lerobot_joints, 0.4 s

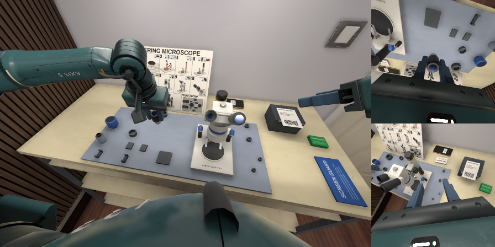R joints 110 81 -84 135 -89 65 -152, 413 -227 1156, 61 36 -71, 51 -86 0, 48. L joints 97 49 -90 123 -98 88 73, 424 168 1031, 27 0 -96, 1 100 0, 30. Torso joints 417. Base. Head 10 46. Camera 108 14 1346, 69 12 -72, 17 -99 0
{"right_j1.pos": 109.6, "right_j2.pos": 80.9, "right_j3.pos": -84.2, "right_j4.pos": 134.7, "right_j5.pos": -89.4, "right_j6.pos": 64.8, "right_j7.pos": -152.5, "right_grip.pos": 43, "left_j1.pos": 96.9, "left_j2.pos": 49.4, "left_j3.pos": -89.7, "left_j4.pos": 123.1, "left_j5.pos": -98.2, "left_j6.pos": 87.6, "left_j7.pos": 73.2, "left_grip.pos": 27, "t1.pos": 416.7, "forward.pos": 0.0, "left.pos": 0.0, "turn_left.pos": 0.0, "pan.pos": 9.9, "tilt.pos": 45.9}

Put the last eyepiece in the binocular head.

{"right_j1.pos": 109.6, "right_j2.pos": 80.9, "right_j3.pos": -84.2, "right_j4.pos": 134.7, "right_j5.pos": -89.4, "right_j6.pos": 64.8, "right_j7.pos": -152.5, "right_grip.pos": 43, "left_j1.pos": 103.4, "left_j2.pos": 45.4, "left_j3.pos": -84.9, "left_j4.pos": 133.8, "left_j5.pos": -101.0, "left_j6.pos": 92.6, "left_j7.pos": 86.5, "left_grip.pos": 0, "t1.pos": 416.7, "forward.pos": -0.1, "left.pos": 0.0, "turn_left.pos": 0.0, "pan.pos": 9.8, "tilt.pos": 45.9}
